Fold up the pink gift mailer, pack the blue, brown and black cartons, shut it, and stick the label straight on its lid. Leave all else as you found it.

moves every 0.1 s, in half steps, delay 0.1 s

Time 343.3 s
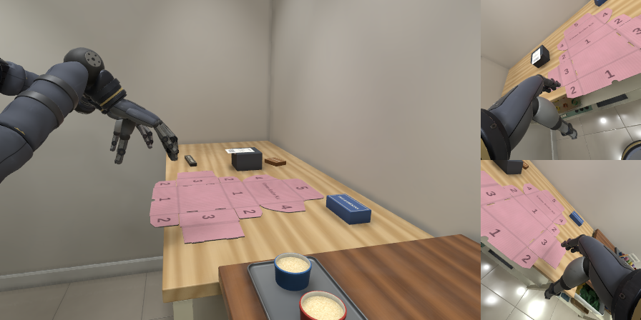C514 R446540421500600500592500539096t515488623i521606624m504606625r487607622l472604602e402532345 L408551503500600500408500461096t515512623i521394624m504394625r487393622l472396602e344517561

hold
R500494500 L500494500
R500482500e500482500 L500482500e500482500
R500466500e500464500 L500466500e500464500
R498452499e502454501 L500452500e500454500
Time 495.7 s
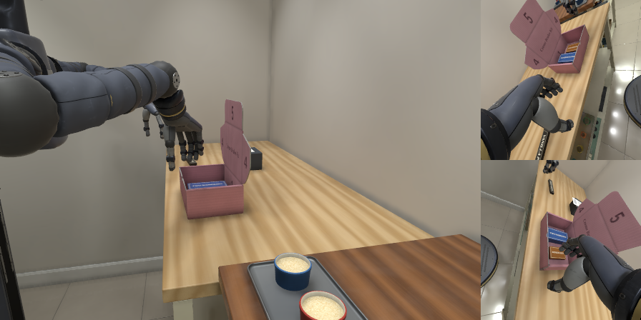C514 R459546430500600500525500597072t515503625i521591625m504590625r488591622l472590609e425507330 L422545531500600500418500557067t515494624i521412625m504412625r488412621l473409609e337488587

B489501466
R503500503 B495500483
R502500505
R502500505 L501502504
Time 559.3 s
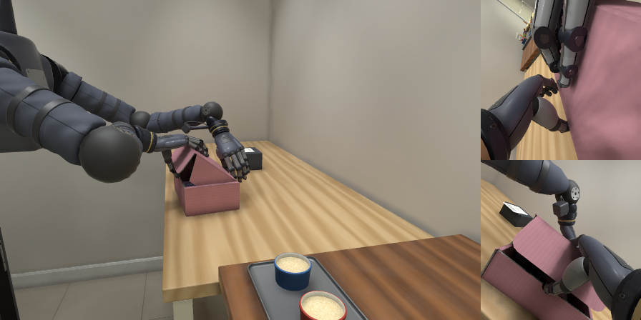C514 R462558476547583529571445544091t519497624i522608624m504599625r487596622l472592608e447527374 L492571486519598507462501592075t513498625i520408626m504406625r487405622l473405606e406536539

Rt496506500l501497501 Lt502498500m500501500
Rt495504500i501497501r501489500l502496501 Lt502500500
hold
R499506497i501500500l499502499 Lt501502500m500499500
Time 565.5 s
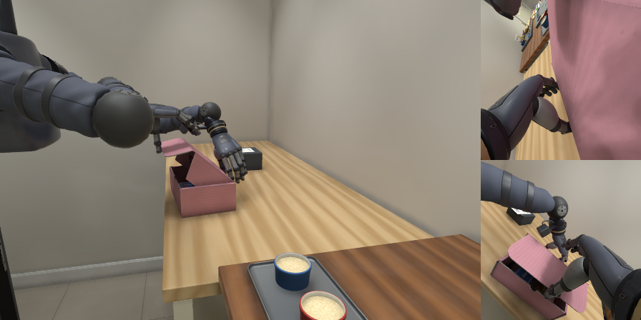C514 R453539471532593520579463548096t515488623i521604625m504606626r488607622l473601604e452513377 L491571485519598507463501593080t515501625i521406625m504406625r487405622l473406607e406537539

hold
Rt500502501i500499500m500499500r500499500l499501500
Rt503523502i501500500m500485501r500491501l500489505
Rm500484501r500490501
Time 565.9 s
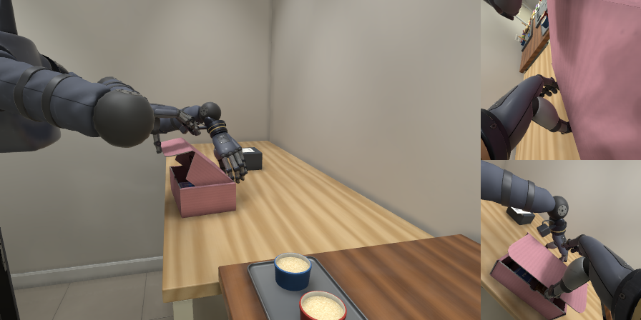C514 R453539471532593519579463548096t516488623i521602625m504606626r488606622l472601604e452513377 L491571485519598507463501593080t515501625i521406625m504406625r487405622l473406607e406537539

Ri501504499m500486500r500490501
Rt503517496m500494499r500492500
Rt503514495i500502499m500497499r500494499
Rt502508496i500499500r500495499
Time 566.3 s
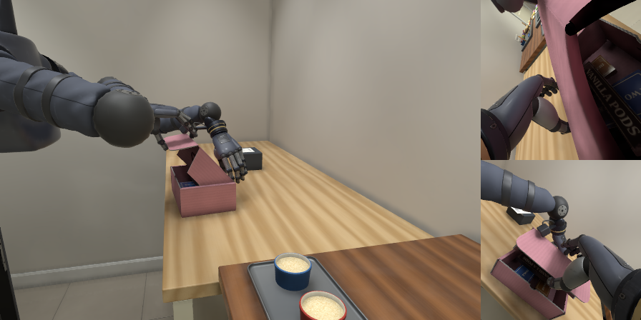C514 R453539471532593519579463548069t519514623i522605625m504590626r488593623l473590609e452513377 L491571485519598507463501593080t515501625i521406625m504406625r487405622l473406607e406537539

Rt500497500i500497501m500497499r500497499
Rt497487503i500494501m500496499 Lt501499500
Rt497487504i500495501m500496499
Rt498490502
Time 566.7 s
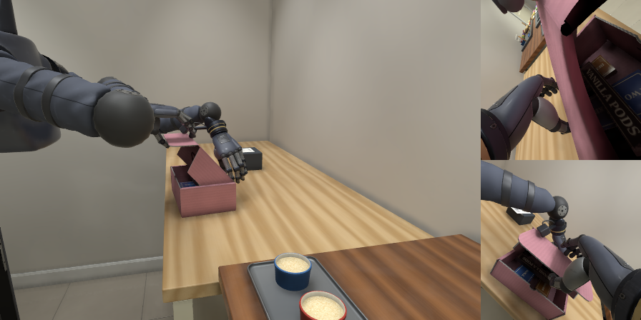C514 R454539472532593519579463548068t519510623i521600626m504587625r488589622l473590609e453513377 L491571485519598507463501593079t515501625i521406625m504406625r487405622l473406607e406537539

Rt500497501i500495500m501498500
R500500500t500501500m501501501
R498500499500502500500i500495500m501503502
R489500496501514498500i500495500m500504502
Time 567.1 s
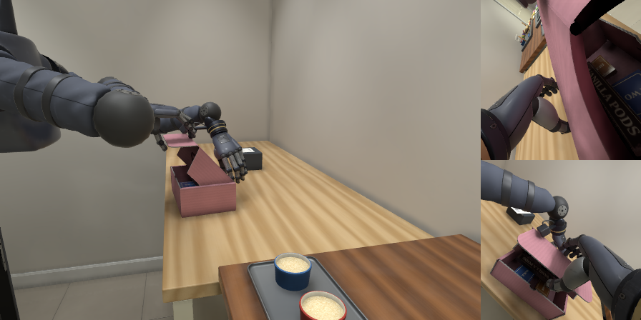C514 R453539471532593519579463548070t518506624i521593626m505587626r488589622l473590609e453513377 L491571485519598507463501593079t515500624i521406625m504406625r487405622l473406607e406537539

R479498493501524498500i500495499m499501500 Lt501501500
R484488492499526504500
R496476494495522513500i500498500
R505470498492514518500
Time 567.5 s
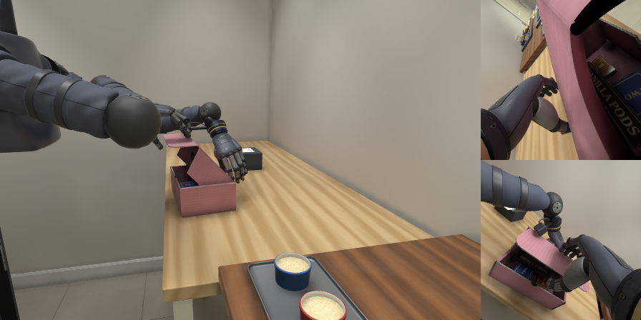C514 R451537470532594513588466534067t518506624i521588625m504588626r488589622l473590609e454515386 L491571485519598507463501593080t515501624i521406625m504406625r487405622l473406607e406537539

R510468501492506518500e509464516
R517470506495502513500e509450503
R523474508499502504500e508460496
R527488509502498494500e503480492
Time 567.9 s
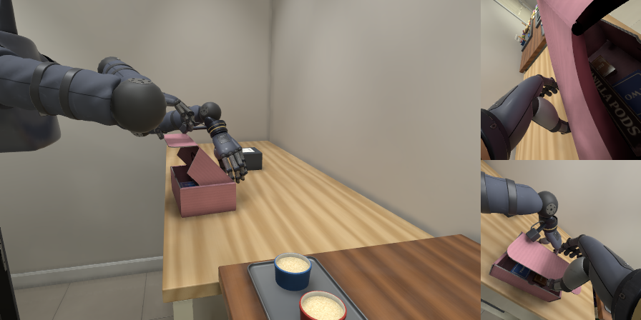C514 R454531471523597508592476532067t518506624i521588626m504588626r488589622l473590609e456507388 L491571485519598507463501593080t515501624i521406625m504406625r487405622l473406607e406536539

R525500508505496487500
R515504505
hold
R500500500501500498500 Lt501500499
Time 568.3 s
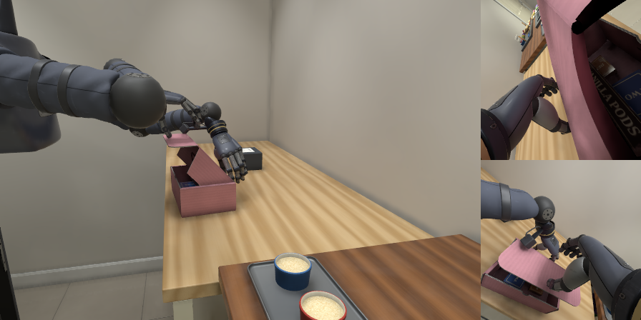C514 R458531472528595510589470533067t518506624i521588626m504588626r488589622l473590609e456506386 L491571485519598507463501593080t515501624i521406625m504406625r487405622l473406607e406537539

hold
hold
R498510499501498496500
R497522501503496492500 Lt501501500
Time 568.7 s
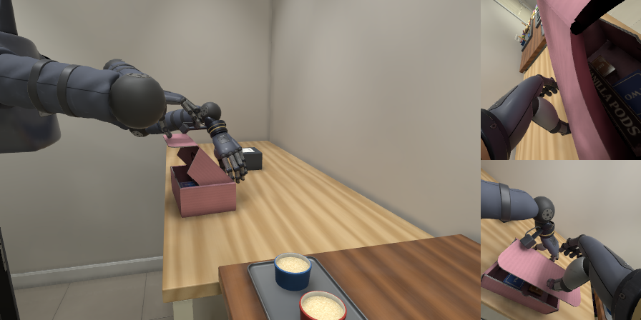C514 R458532472530595511589468533067t518506624i521588626m504588626r488589622l473590609e455507386 L491571485519598507463501593079t515500624i521406625m504406625r487405622l473406607e406537539

R492532499503496491500
R489538496505498491500 Lt500501501
R489542496504500493500
R492544497503500492500t499501501
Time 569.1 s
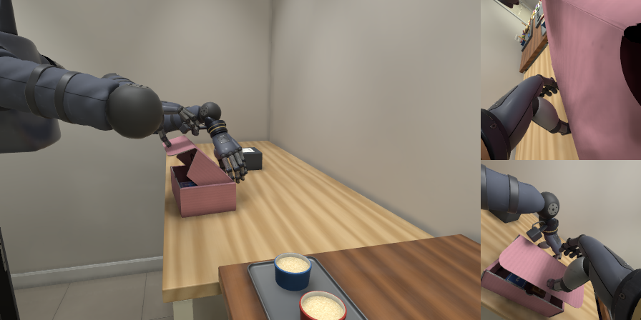C514 R456539472536592514586462534067t518506624i521588626m504588626r488589622l473590609e454512384 L491571485519598507463501593081t515502624i521406625m504406625r487405622l473406607e406537539

R500546500e493522496
R508544503t498502501e494518494 Lt501499500
R514540503t498504500e494514494
R516534503499502502500t498505499e498508495 Lt501499500
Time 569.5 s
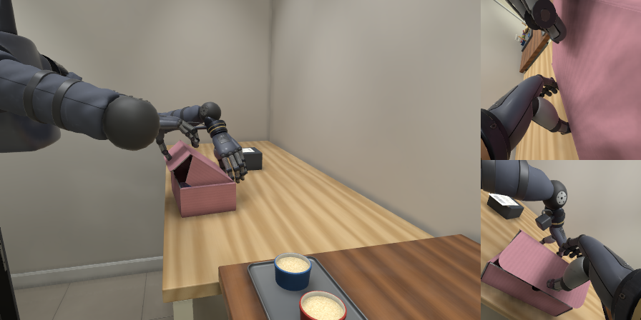C514 R457548472538592515585460534067t517505625i521588626m504588626r488589622l473590609e453516383 L491571485519598507463501593080t515501624i521406625m504406625r487405622l473406607e406537539

R510520501t498505498e499506497 Lt501499500
R504508501t498504498
hold
hold
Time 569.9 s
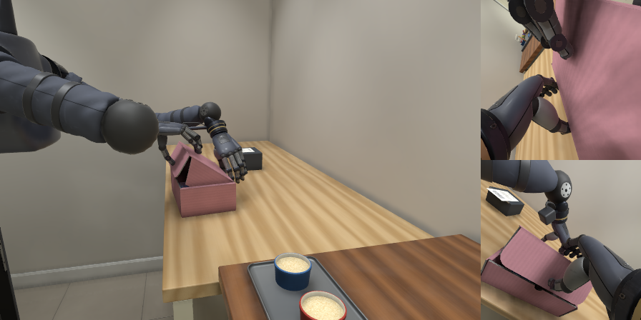C514 R458551472537592514586461533065t517508623i521588626m504588626r488589622l473590609e453517383 L491571485519598507463501593080t515501624i521406625m504406625r487405622l473406607e406537539

R509508503499498502500
R519514506499498504500
R523516506498500506500
R521514505497500508500
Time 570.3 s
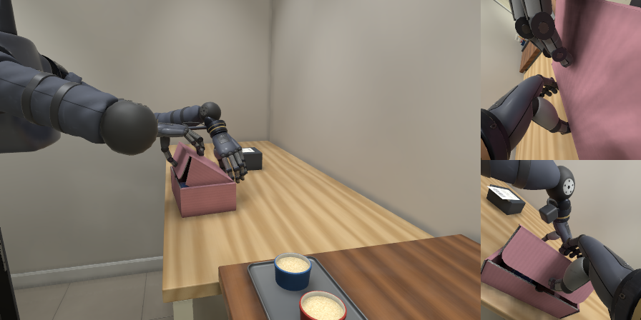C514 R461554473534593513587464534064t516509623i521588626m504588626r488589622l473590609e452518382 L491571485519598507463501593080t515501624i521406625m504406625r487405622l473406607e406537539

R519512506497500509500
R519510506494500511500
R513506505 Lt502499501
R506502500499500502500
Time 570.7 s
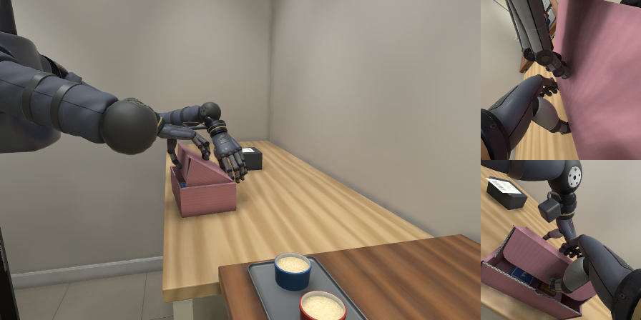C514 R464556474527596510589471535064t516509623i521588626m504588626r488589622l473590609e453517383 L491571485519598507463501593080t515501624i521406625m504406625r487405622l473406607e406537539

R503500499
hold
R502502501
R502510501499500502500
R501516498 Lt501500500
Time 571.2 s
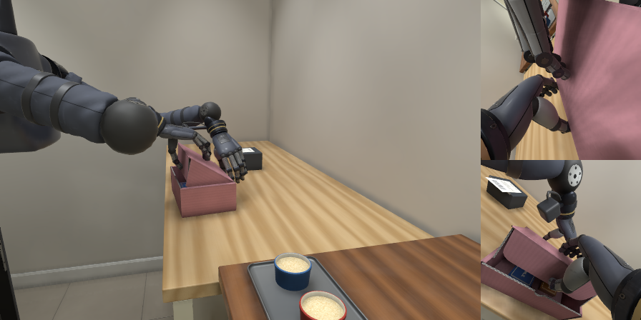C514 R464556474527596511589471535064t516509623i521588626m504588626r488589622l473590609e452518382 L491571485519598507463501593079t515501625i521406625m504406625r487405622l473406607e406537539

R497518497502500494500
R491516495504500489500 Lt501500499
R487508494499500502500i499500500e500498500
R485500495491500520500m500499500
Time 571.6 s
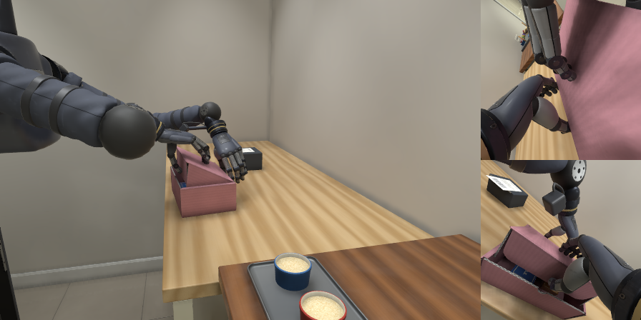C514 R462559474530595512588468535066t517508623i521590625m504590626r488589622l473590609e452519382 L491571485519598507463501593079t515500625i521406625m504406625r487405622l473406607e406537539

R485498495489500526500i499496499m500496499 Li500501500
R486504497492500523500i499493500m501492499
R492504497495500513500i500490499m501488498 Lt499500500i500500499
Li500499500
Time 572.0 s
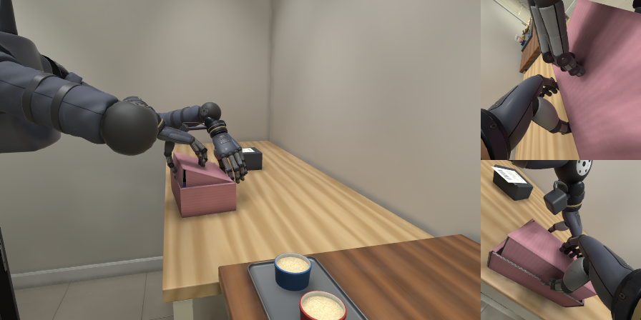C514 R459559473515599506592484536064t515509623i520587625m504589625r488589622l473590609e452518383 L491571485519598507463501593079t516500624i521406625m504406625r487405622l473406607e406537539

Li500499500
Ri501506501m499505502
R498504499499498504500i502506501m498507502
R498510499494500513500i501506501m498508502
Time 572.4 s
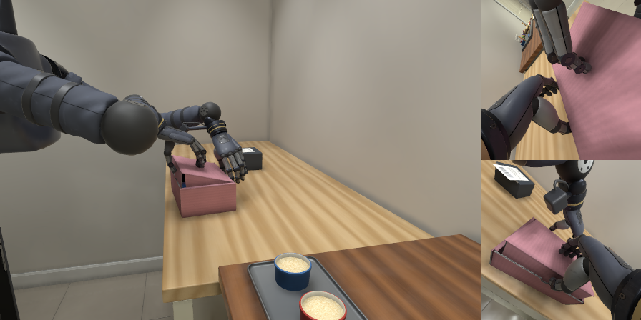C514 R459559472513599505592486537062t515510623i521587625m504588625r488589622l473590609e452518382 L491571485519598507463501593079t515500624i521405625m504406625r487405622l473406607e406537539

R502516501490500522500m498508502
R502512501494500519500i499500500m500504501
Rm501499501
Rm503495500
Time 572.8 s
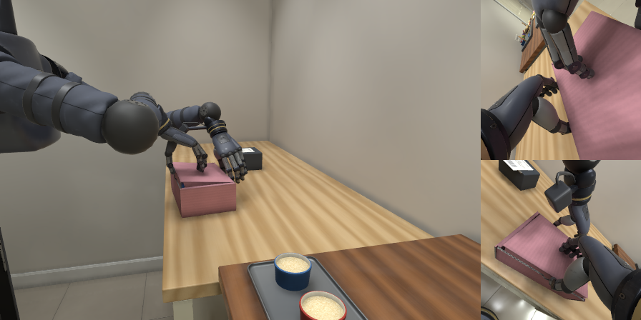C514 R458561472502600501593498537066t515510623i521589625m503594626r488589622l473590609e453517383 L491571485519598507463501593079t515500624i521405625m504406625r487405622l473406607e406537539

Ri500499500
R500504500499500502500
R499506502497500509500
R499510502494500517500m500496500
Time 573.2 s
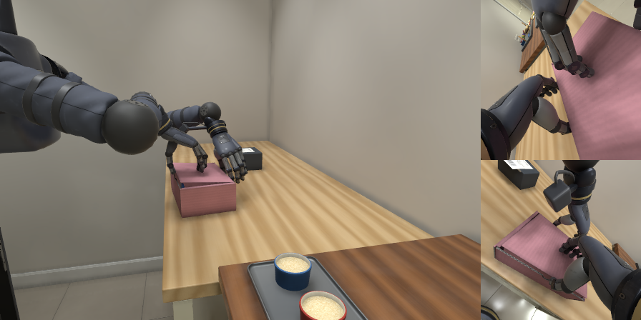C514 R459562472500600500593500536064t515510623i521588625m505592626r488589622l473590609e453517383 L491571485519598507463501593079t515500624i521405625m504406625r487405622l473406607e406537539

R499510502492500523500m500496500e504492508
R498510499490500524500m501496500
R500506500492498516500
hold
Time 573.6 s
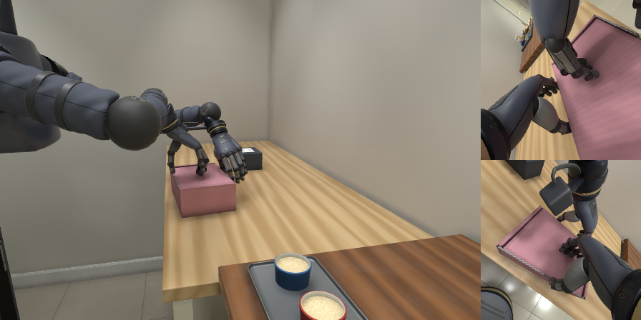C514 R459562472486599494592515536064t515510623i521588625m505590625r488589622l473590609e453516385 L491571485519598507463501593079t515500624i521405625m504406625r487405622l473406607e406537539

hold
R494492498 L507484504
R496474492499500502500 L514466509
R508458477504494495500 L511458517
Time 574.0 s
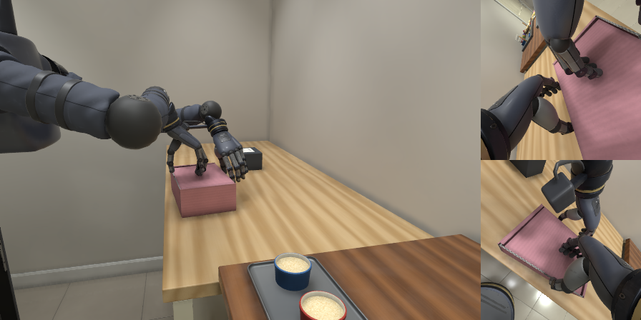C514 R458560472485599494592516537062t515510623i521588625m506588626r488589622l473590609e454515385 L492568486519598507463501593079t515500624i521405625m504406625r487405622l473406607e407535539

R513452456508486488500 L501462522
R517452438510482482500 L494462525
R518456428512480479500 L490462524
R521458427513480479500e462476388 L489462526
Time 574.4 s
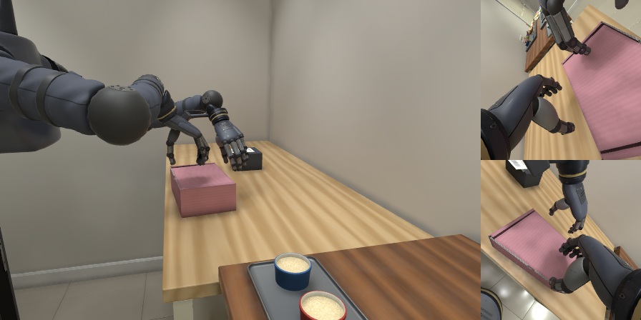C514 R462550460498600500588502548062t515511623i521588625m506587626r488589622l473590609e450510368 L491560491519598507463501593079t515500624i521405625m504406625r487405622l473406607e407532543

R520460429513480479500e453474391 L490464528
R520460429512478479500e442474391 L490464528
R519464432511480480500 L488468528
R512476458508488488500 L492480516
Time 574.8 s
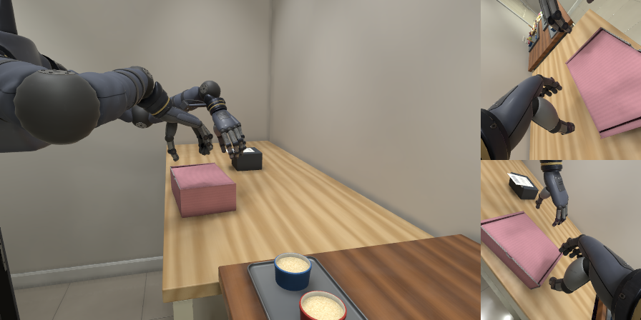C514 R467542445512599509578484560062t515511623i521588625m506587626r488589622l473590609e439505345 L489552497520598507463501593079t515500624i521405625m504406625r487405622l473406607e405529547

R505492485 L498494506
R502500501
hold
L500500500
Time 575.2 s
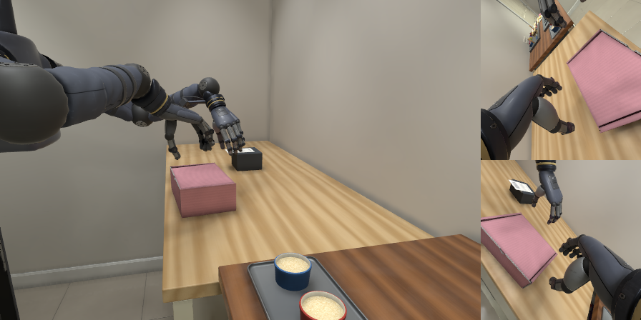C514 R468541444514598511577482562062t515511623i521588625m506587626r488589622l473590609e436505342 L489551498519598507463501593079t515500624i521405625m504406625r487405622l473406607e405528548

hold
R498500499 L497498497
R498500499
L500500500
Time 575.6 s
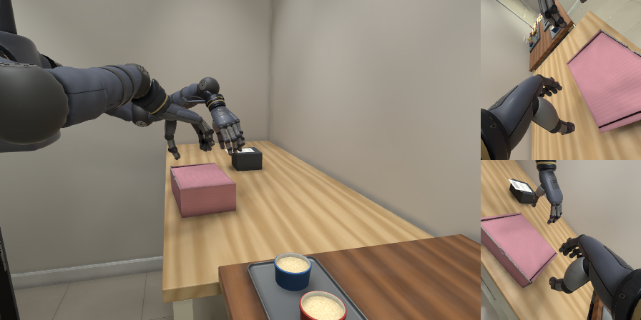C514 R467541443514598511577482561062t515511623i521588625m506587626r488589622l473590609e436505342 L489551497519598507463501593079t515500624i521405625m504406625r487405622l473406607e405528548

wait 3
Lt500501500
Lt500503500i501497500m500498500r500507499l499500500
Lt500507500i502493500m501494500r501533491l501519503
Lt500509499m502490500r502551468l505547491
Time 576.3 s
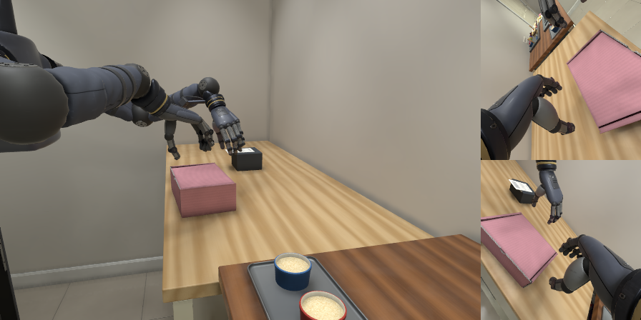C514 R467541443514598511577482561062t515511623i521588625m506587626r488589622l473590609e436505342 L489551497519598507463501593083t515502624i522404625m504405625r487410621l473407608e405528548

Lt500508499i502492499m502490500r502543451l507554465
Lr502519458l504532452
Lr501504477l500509464
Ll500498484
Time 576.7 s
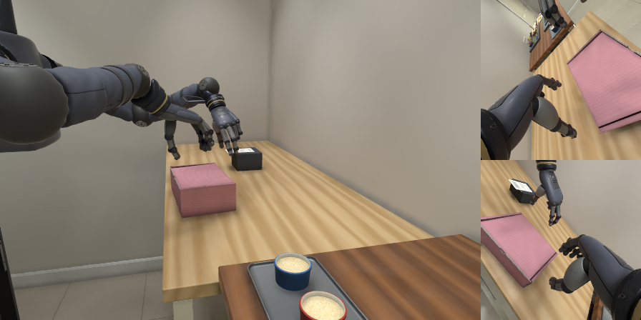C514 R467541443514598511577482561062t515511623i521588625m506587626r488589622l473590609e436505342 L489551497519598507463501593096t515512623i524394624m506394626r490459572l479463569e405528548

Lr500501497
L497500501t500487501i500508501m500508499r500500498l501499498
L497500503498498499500t500484501i500512501m500512499
L497500509496496499500t500486501i500513501m500512500l500500499
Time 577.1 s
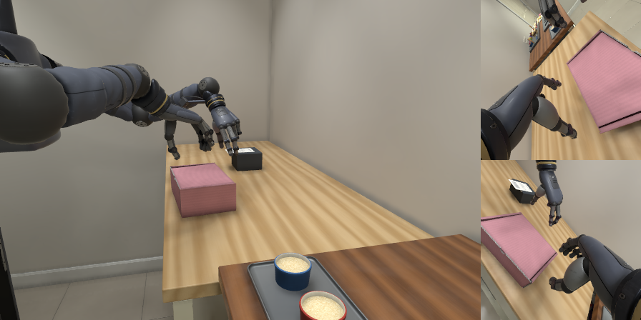C514 R467541443514598511577482561062t515511623i521588625m506587626r488589622l473590609e436505342 L489551497519598507462501593091t515505624i524399625m506398625r490460567l479461560e405529548

L494498517494494498500t500488500i500512500m500513501
L490500522492490499500t500486500i500512500m500513501
L488500528490488499500t500487500i500511500m500512500
L485500537484484497500t500495500i500511500m500512500
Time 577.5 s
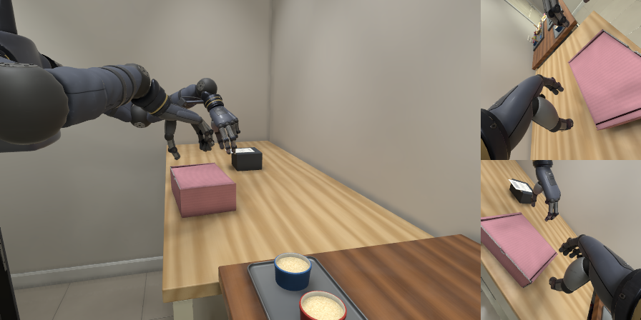C514 R467541443514598511577482561062t515511623i521588625m506587626r488589622l473590609e436505342 L487551501520598503457506590057t515488624i524415625m506415626r490460567l479461560e401531552

L481500550480478495500t500498500i500505500m500505500
L478500558479474495500t500498500i500505500m500505500
L477498560477474494500t500497500i500503500m500503500
L477500560476474496500t500498500
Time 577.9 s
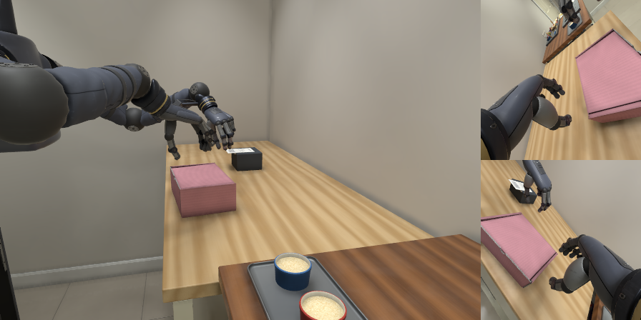C514 R467541443514598511577482561062t515511623i521588625m506587626r488589622l473590609e436505342 L484551511524597493443520580044t515483624i524424626m506424626r490460566l479461560e388536559

L478500558476474496500t501489498i499507499m500507498r500500498l500500498
L478500558479474495500t500499500i500501500m500501500r500500499l501500500
L476500559479474495500m500499500
L476500559476474496500r500500501l500500501
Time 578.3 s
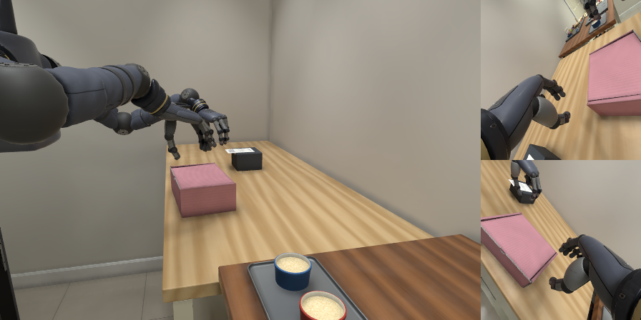C514 R467541443514598511577482561062t515511623i521588625m506587626r488589622l473590609e436505342 L479551523530594482431535563034t515477624i523428625m506428625r490460565l479461559e375540565

L476502557476474496500
L478502558479474495500
L478500558479474495500
L476500557477474494500
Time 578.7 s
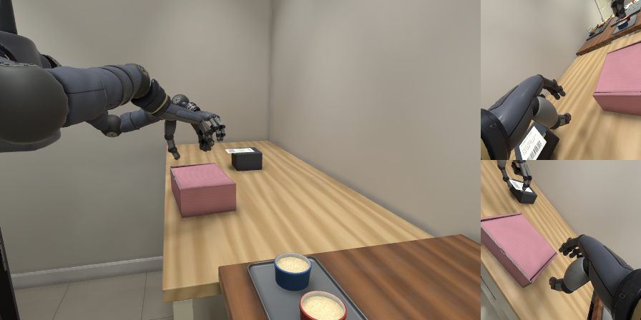C514 R467541443514598511577482561062t515511623i521588625m506587626r488589622l473590609e436505342 L474550536538588472422547542039t515481624i524426626m506426625r490460566l478461560e362543568

L476502557477474494500
L476502557476474496500
L476500557478474497500
L476500557479474495500e450502504
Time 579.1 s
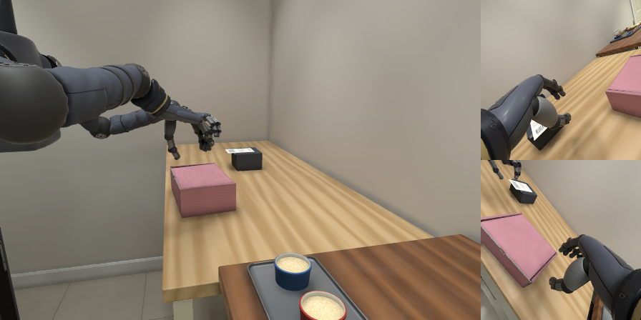C514 R467541443514598511577482561062t515511623i521588625m506587626r488589622l473590609e436505342 L470550548547581465418555517039t515481625i524426626m506426625r490460566l478461560e350544569

L477502556477474494500
L477502556477474494500
L477500556479474495500
L483502545484480497500
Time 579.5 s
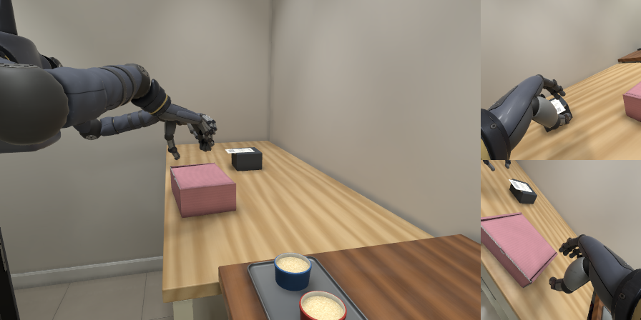C514 R467541443514598511577482561062t515511623i521588625m506587626r488589622l473590609e436505342 L465550560557573462420559491039t515481625i524426626m506426625r490460566l478461560e340545568

L490500522492490499500
L499500504
L501500498500500500500
hold
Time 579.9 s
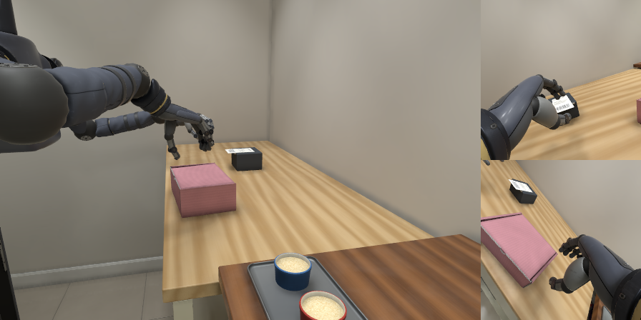C514 R467541443514598511577482561062t515511623i521588625m506587626r488589622l473590609e436505342 L463550564560570462421559482039t515481625i524426626m506426625r490460566l478461560e338546568

hold
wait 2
L502502501
hold
hold
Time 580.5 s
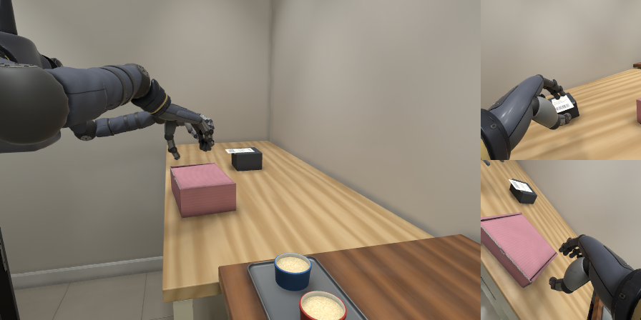C514 R467541443514598511577482561062t515511623i521588625m506587626r488589622l473590609e436505342 L463550564561570462421559482039t515481625i524426626m506426625r490460566l478461560e338546567

L500500500
hold
L503504499501500498500
L516522501502500488500
L532542505506500477500
L542554506505498472500
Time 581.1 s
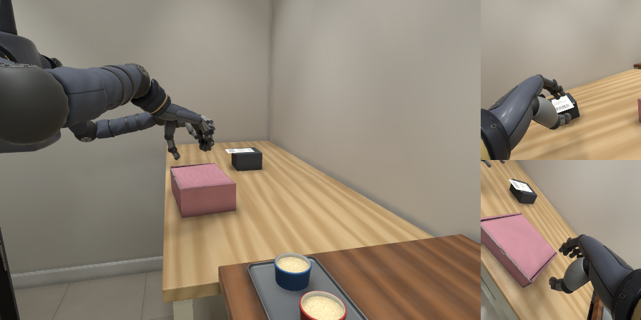C514 R467541443514598511577482561062t515511623i521588625m506587626r488589622l473590609e436505342 L466553565564567463425563483039t515481625i524426626m506426625r490460566l478461560e342553561

L546554507506498470500
L552552509508498471500
L556548510509498473500
L538530507506500483500
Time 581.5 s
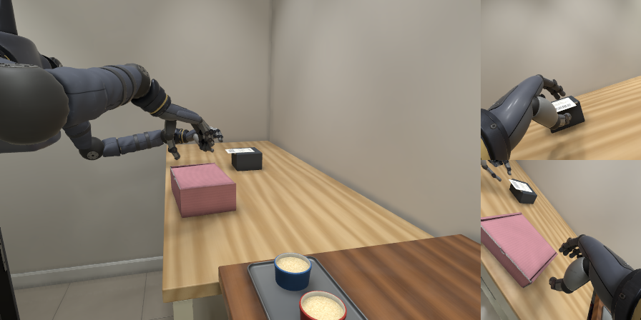C514 R467541443514598511577482561062t515511623i521588625m506587626r488589622l473590609e436505342 L477564567578553466440579485039t515481625i524426626m506426625r490460566l478461560e359565544

hold
hold
hold
hold
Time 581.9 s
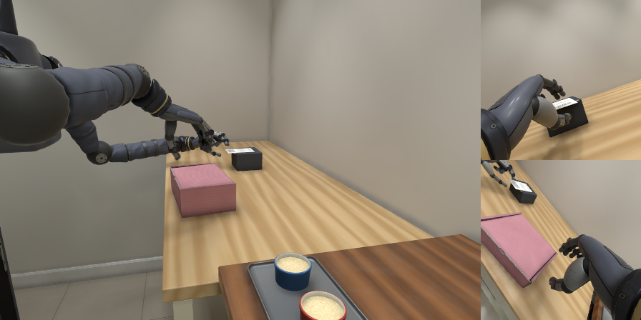C514 R467541443514598511577482561062t515511623i521588625m506587626r488589622l473590609e436505342 L480566567580549467444582487039t515481625i524426626m506426625r490460566l478461560e361565542

hold
L518506504
L533512507
L535510508
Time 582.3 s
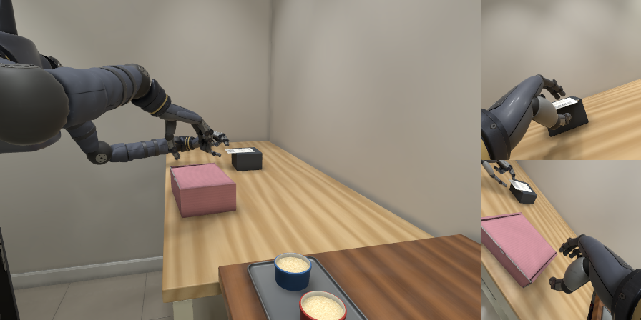C514 R467541443514598511577482561062t515511623i521588625m506587626r488589622l473590609e436505342 L482567568580550467444582487039t515481625i524426626m506426625r490460566l478461560e366564542

L526506505
L512502502
hold
hold
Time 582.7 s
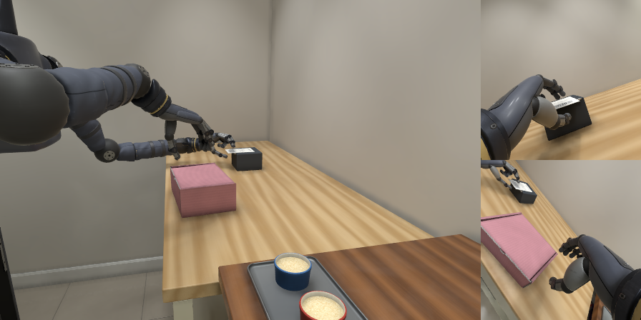C514 R467541443514598511577482561062t515511623i521588625m506587626r488589622l473590609e436505342 L487568568580550467444582487039t515481625i524426626m506426625r490460566l478461560e369563542

hold
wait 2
L499500502
hold
hold
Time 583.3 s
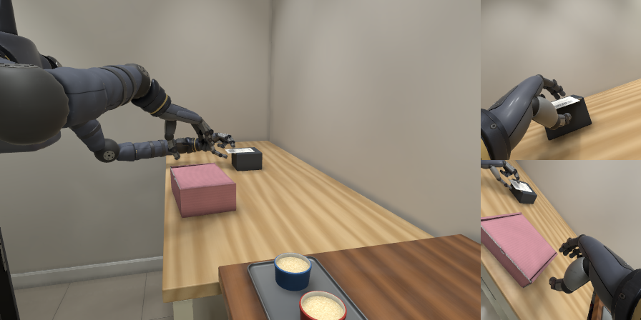C514 R467541443514598511577482561062t515511623i521588625m506587626r488589622l473590609e436505342 L487569569580550467444582487039t515481625i524426626m506426625r490460566l478461560e369563542

hold
Lt500494500i500506500m500505500
hold
Lt500494500i500506500m500505500
Lt500495500i500506500m500505500
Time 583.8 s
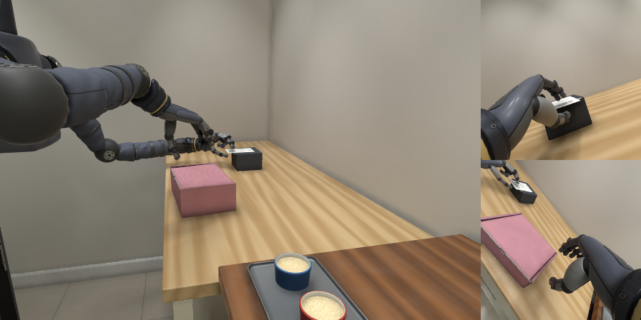C514 R467541443514598511577482561062t515511623i521588625m506587626r488589622l473590609e436505342 L487568569580550467444582487029t515475625i524432626m506431625r490460566l478461560e369563542

Lt500495500i500506500m500505500
Lt500495500i500506500m500505500
Lt500495500i500506500m500505500
Lt500496500i500506500m500505500
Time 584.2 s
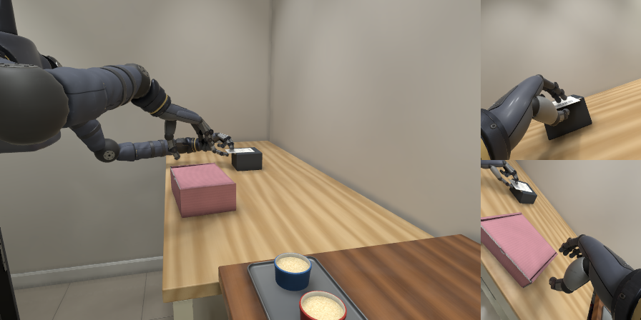C514 R467541443514598511577482561062t515511623i521588625m506587626r488589622l473590609e436505342 L487568569580550467444582487016t515469625i524439626m506437625r490460566l478461560e369563542

Lt500495500i500506500m500505500
Lt500495500i500506500m500505500
Lt500495500i500506500m500505500
Lt500495500i500505500m500500499
